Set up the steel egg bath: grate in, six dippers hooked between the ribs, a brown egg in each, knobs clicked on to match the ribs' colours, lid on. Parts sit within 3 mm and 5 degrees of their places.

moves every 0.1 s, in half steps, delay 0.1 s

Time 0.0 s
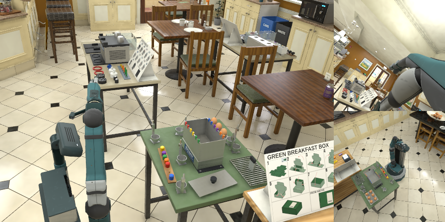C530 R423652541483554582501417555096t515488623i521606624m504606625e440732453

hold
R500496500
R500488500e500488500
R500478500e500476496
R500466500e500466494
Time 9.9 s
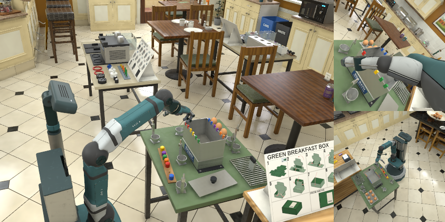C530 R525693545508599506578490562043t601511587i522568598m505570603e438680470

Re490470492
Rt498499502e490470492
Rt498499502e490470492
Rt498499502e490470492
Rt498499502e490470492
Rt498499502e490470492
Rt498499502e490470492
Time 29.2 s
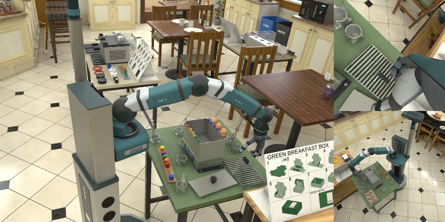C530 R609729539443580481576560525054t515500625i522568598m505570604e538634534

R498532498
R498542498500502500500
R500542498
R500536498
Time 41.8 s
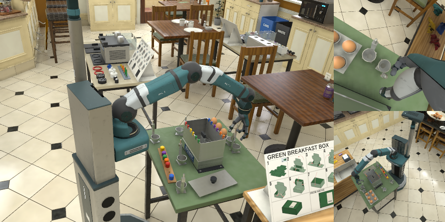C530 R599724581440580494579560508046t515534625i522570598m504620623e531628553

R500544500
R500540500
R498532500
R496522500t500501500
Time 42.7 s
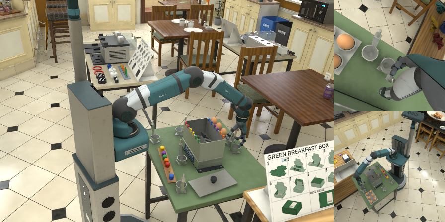C530 R598736581440580494579560508046t515534625i522570598m504620623e534634554

Rt500509498
Rt501509497
Rt501508497
Rt502508497
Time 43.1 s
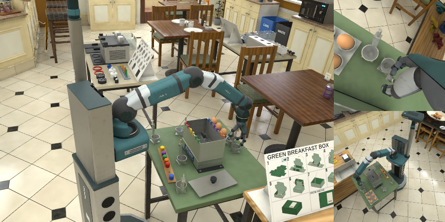C530 R598736581440580494579560508037t516542622i522570598m504620623e534634554

Rt502508497
Rt502508496
Rt502508496
Rt501508496
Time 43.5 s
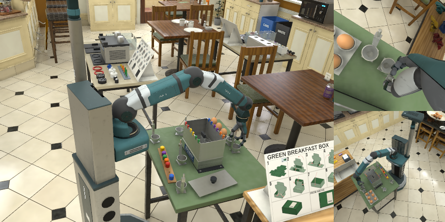C530 R598736581440580494579560508029t518550619i522570598m504620623e534634554

Rt501508496
hold
hold
R500488500
R500472500
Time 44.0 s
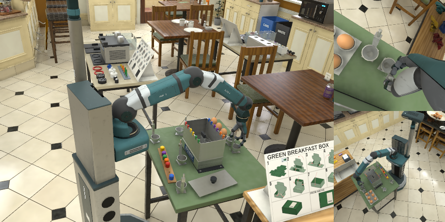C530 R598736581440580494579560508028t518552619i523571598m504620623e534634554

R500448500
R500426500
R500406500
R498394500
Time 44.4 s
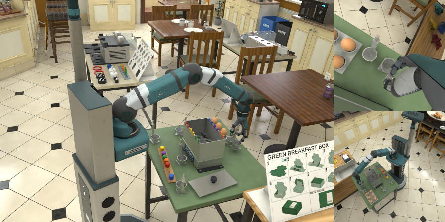C530 R598726581440580494580560508028t518552619i523571598m504620623e531628553

R492390496500500500500
R486392492
R470400483500498502500
R453410473500496502500
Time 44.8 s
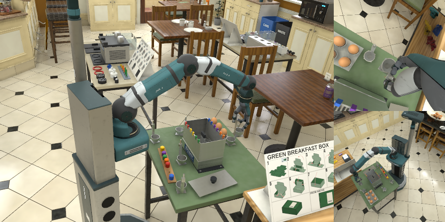C530 R597704581441580494580560508028t518552619i523571598m504620623e525617551

R433426462500494502500
R421442452500492502500
R413460448500492502500
R411474446500492502500
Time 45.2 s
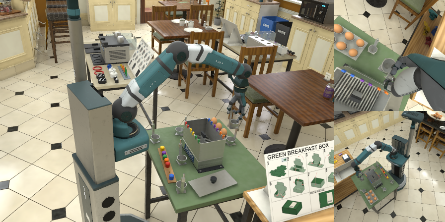C530 R584688573440580492579560511028t518552619i523571598m504620623e512601546

R407480444500494502500
R407480444500494502500
R405480444500494502500
R407484446500494502500
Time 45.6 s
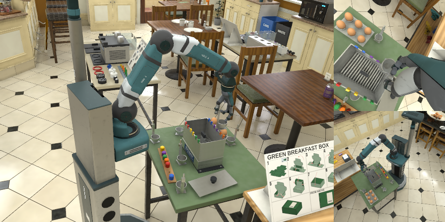C530 R568684563441580489579560514028t518552619i523571598m504620623e495589539

R419502452
R433522460500498502500
R459538475
R484542490
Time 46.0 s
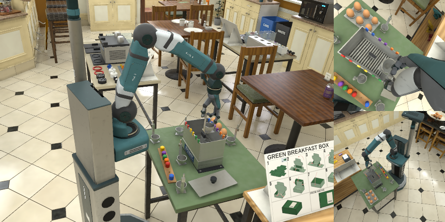C530 R548683551441580487578561517028t518552619i523571598m504620623e480583534

R496528498
R500510500
hold
hold
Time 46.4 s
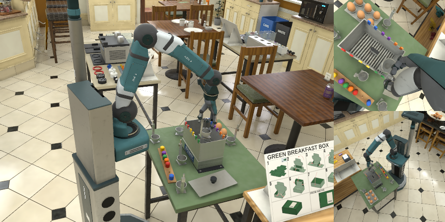C530 R546689550440579487577561517028t518552619i523571598m504620623e481584534

R496520502500498500500
R492544502500496500500
R490564500500496500500
R492572496
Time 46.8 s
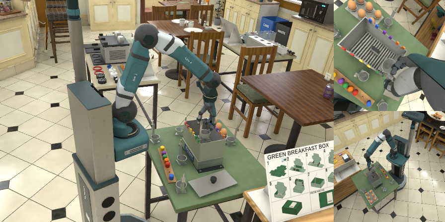C530 R545692550440579487577561517028t518552619i523571598m504620623e483584534

R492572494
R496564492
R498552496
R500542498
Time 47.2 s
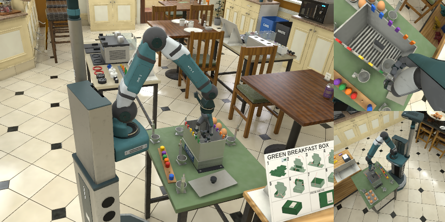C530 R543708549440579486577561518028t518552619i523571598m504620623e491587536

R500536500
R500530500
R500518500
hold
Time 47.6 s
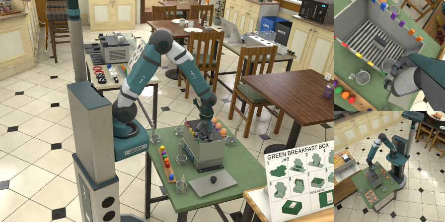C530 R544716549440579486577561518028t518552619i523571598m504620623e497590537

R500500500500500498500
hold
hold
R502500500500498500500
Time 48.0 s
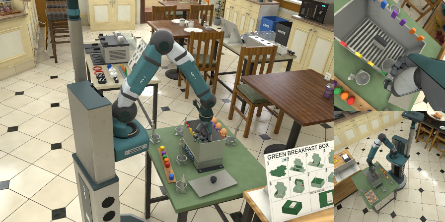C530 R543717549441579486577561518028t518552619i523571598m504620623e497590537

hold
R502500502500496500500
R502500502
R502504500
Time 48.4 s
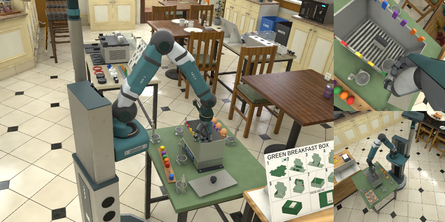C530 R544717549441579485577561520028t518552619i523571598m504620623e498590537

R500506500
R500504500
R500500500500498500500
hold
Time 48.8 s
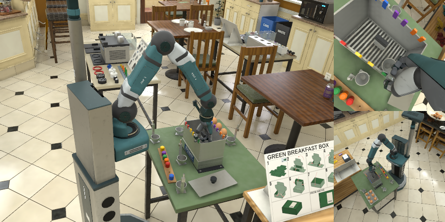C530 R544718549441579485577561520028t518552619i523571598m504620623e498591537

hold
R500496500
R500492500
hold
hold
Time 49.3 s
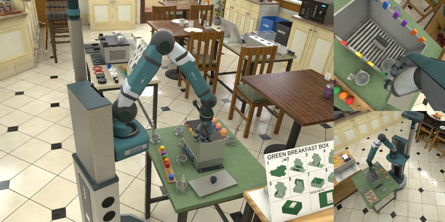C530 R544717549441579484577561521028t518552619i523571598m504620623e498590537

hold
R500504500
R500508500500502500500
hold
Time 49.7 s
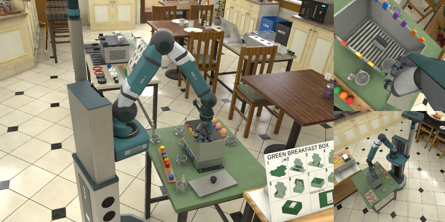C530 R544717549441579484577561521028t518552619i523571598m504620623e498590537

hold
hold
Rt500492503i500499500
hold
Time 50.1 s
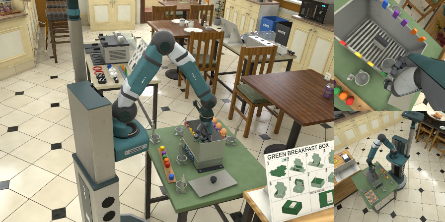C530 R544718549441579485577561520028t518552619i523571598m504620623e498591537

Rt501492504
Rt499492503i500501500
hold
Rt498497500
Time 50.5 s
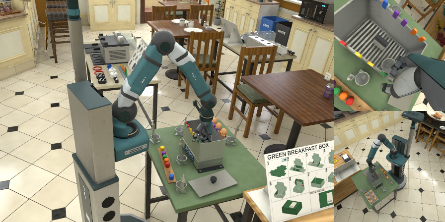C530 R544718549441579485577561520038t518542623i523571598m504620623e498591537

Rt498497500
Rt499497500
Rt499496501
hold
hold
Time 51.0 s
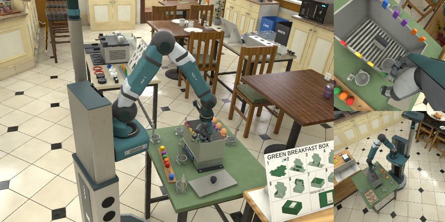C530 R544718549441579485577561520044t516536624i523571598m504620623e498591537

R502492500t499498501
R504482500
R502464500
R500446502500498500500
R496422504500490500500
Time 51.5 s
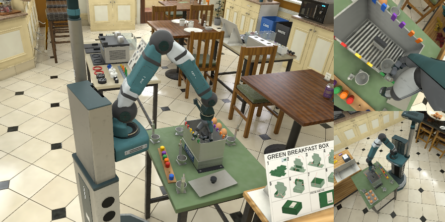C530 R545714549441579485577561520046t515534625i523571598m504620623e496589536

R492408508500476500500
R484418514500458500500
R478442519500446502500
R478466521500438502500
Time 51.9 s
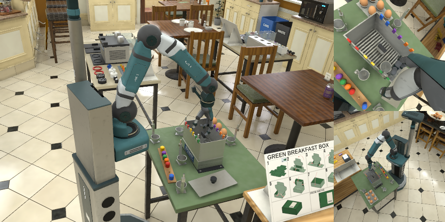C530 R543697550445580475573560533046t515534625i523571598m504620623e483584535

R478482521500436500500
R474494521500436500500
R474500521500438502500
R474504519500438502500
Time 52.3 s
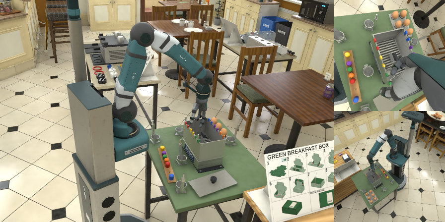C530 R538693554462580454551560562046t515534625i523571598m504620623e477583536

R474508517500438500500
R474516517500438500500
R474528517500438500500
R476550517500438500500
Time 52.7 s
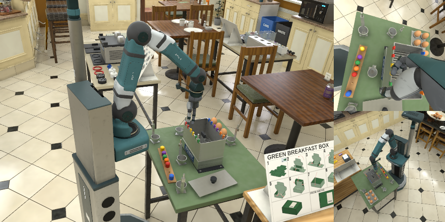C530 R534694557483580442523560577046t515534625i523571598m504620623e474582536

R476570515500442500500
R482588510500458500500
R490594506500476500500
R496580502500488500500
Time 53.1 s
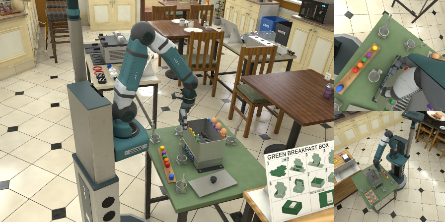C530 R530708560510580441487560579046t515534625i523571598m504620623e480584541

R498556500
R498530500
hold
R500500500
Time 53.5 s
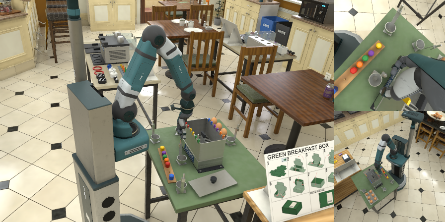C530 R530721560513580441482560578046t515534625i523571598m504620623e489588546

hold
hold
hold
R500516500t500498500
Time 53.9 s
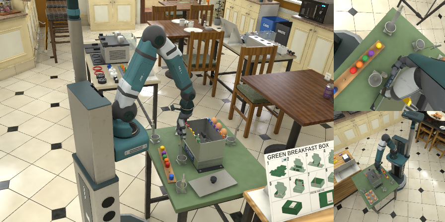C530 R530721560513580441482560578046t515534625i523571598m504620623e489588546

R500532500500502500500
R500544500t500499500
R500546500
R498544500t500501500
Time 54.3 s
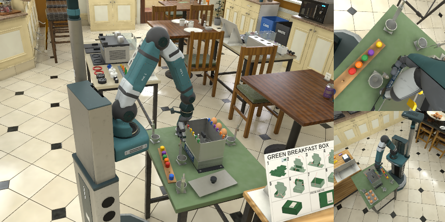C530 R530727560512580441483560578047t515533625i523571598m504620623e494590549

R500540500
R500530498
R502522496
R500512496500502498500t500499500
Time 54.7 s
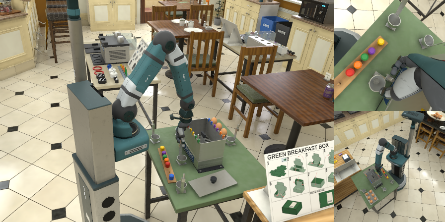C530 R530735560512580441483560578047t515534625i523571598m504620623e500595552

R500504498
R500500500500500500500
hold
Rt500507499
Rt501508498
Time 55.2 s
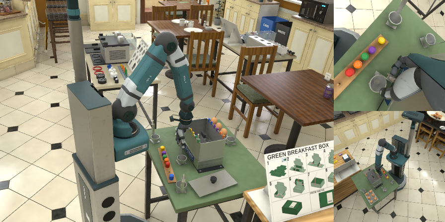C530 R530736560512580441484560578048t515533625i523571598m504620623e502596553

Rt501508497
Rt501508497
Rt501508497
Rt502508497
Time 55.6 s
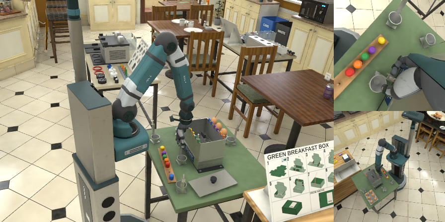C530 R530736560512580441484560578038t516542622i523571598m504620623e502596553

Rt502508496
Rt502508496
Rt502508496
Rt502507496
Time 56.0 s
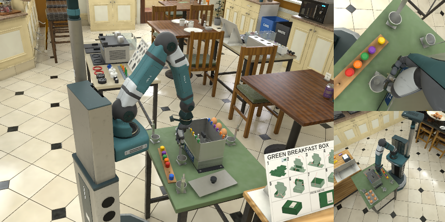C530 R530736560512580441484560578029t518551618i523571598m504620623e502596553

Rt502507496i500499500
hold
Rt501506496
R500498500
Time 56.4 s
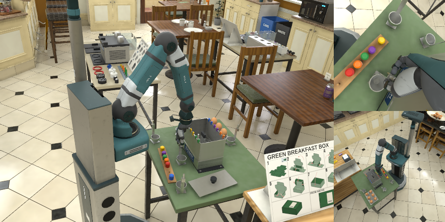C530 R530736560512580441484560578028t519553618i523572598m504620623e502596553

R500486500t500506497
R500472500
R500448500
R500426500
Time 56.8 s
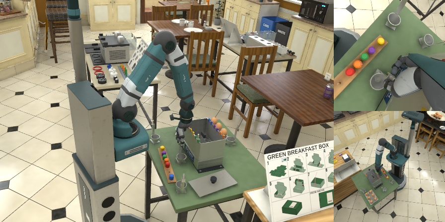C530 R530734560512580441484560578028t518553617i523572597m504620623e499594551

R500406500
R498394500
R500388500
R502390500500496500500
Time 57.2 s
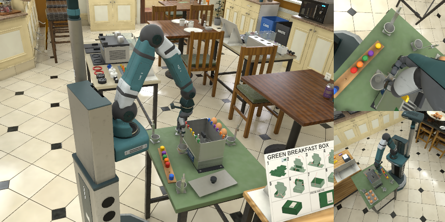C530 R530718560513580441484560578028t518553618i523572597m504620623e484586543

R506390504500482502500
R510396508498468502500
R514418510498454502500
R518442512500442502500
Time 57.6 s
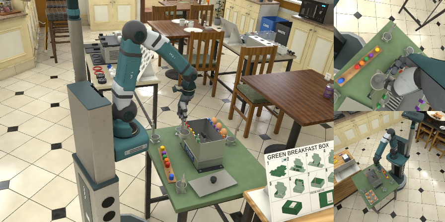C530 R530695560518580443477560577028t518553617i523572597m504620623e469581535

R522466513500438502500
R522480511500436502500
R522492511500436502500
R522498511500438502500
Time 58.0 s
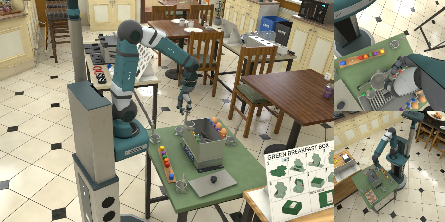C530 R536684564541580456444560557028t518553617i523572597m504620623e466581534

R522502511500438500500
R524502511500436500500
R524502511500436500500
R524502511500438502500
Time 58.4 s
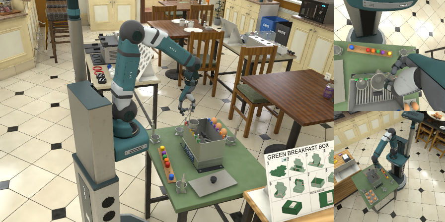C530 R541684567556580479424560526028t518553617i523572597m504620623e468581535

R524502511500440502500
R524506509500444500500
R518520506500460500500
R510532504500476500500
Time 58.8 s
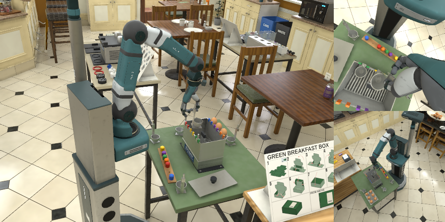C530 R546685570558581505419559492028t518553617i523572597m504620623e471582537

R504526502
hold
hold
hold
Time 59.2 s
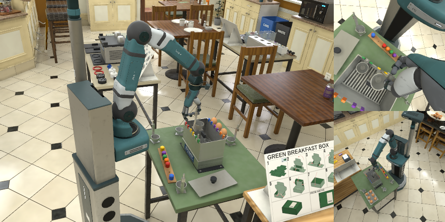C530 R548690571557581511421558483028t518553617i523572597m504620623e474582538

R498502498502498496500
R496508496504496490500
R496524494506498490500
R496542496504498492500
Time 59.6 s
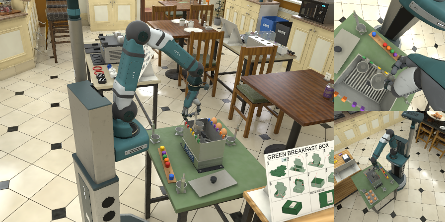C530 R548690571560579513423561483028t518553618i523572597m504620623e473582537

R494562498
R490570498
R490568500
R492560502
